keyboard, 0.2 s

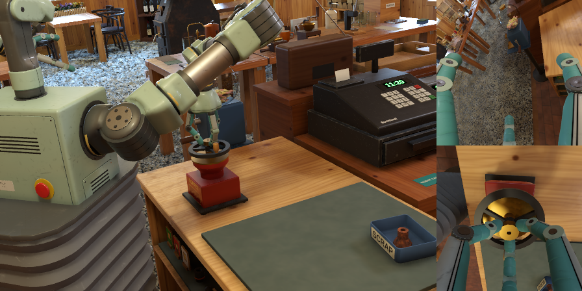R -79 521 1381, 0 100 0, 100 0 -4, 23, tips 0 -19 146, 17 10 146, -16 11 146. L -513 289 1525, 55 50 67, 72 11 -68, 142, tips 0 82 147, 71 -41 147, -71 -41 147. Base. Camera 1590, -4 36 93, 100 10 0

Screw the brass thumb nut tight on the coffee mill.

R> e25 x15 middle -1 0 0
